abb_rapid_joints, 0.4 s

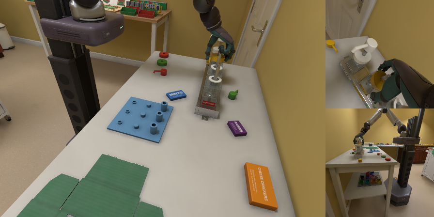R joints 25 47 37 98 -54 13 22, 619 72 995, -1 -2 -100, 92 39 -2, 67, tips 15 6 124, 24 88 126, 6 87 125, -10 40 66, -22 39 59. Torso joints 782. Base. Camera 582 -708 1289, -18 76 -63, 96 28 7
MoveAbsJ [24.9,46.5,37.3,97.6,-54.1,13.4,21.8], vmax, fine, tool0;
g_MoveTo 67.0;
Set_thumb [15.0,5.6,124.4];
Set_index [23.7,87.8,125.8];
Set_middle [5.9,87.5,125.2];
Set_ring [-10.1,40.2,65.8];
Set_little [-21.6,38.9,59.4];
Set_torso [781.7];
Set_base [0.0,0.0,0.0];

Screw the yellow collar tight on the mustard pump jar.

MoveAbsJ [43.3,74.9,74.0,81.6,-47.0,47.5,-44.2], vmax, fine, tool0;
Set_thumb [15.1,5.7,124.4];
Set_index [23.7,87.6,125.8];
Set_ring [-10.1,40.8,65.8];
Set_little [-20.6,39.5,59.5];
Set_base [0.1,0.0,0.0];
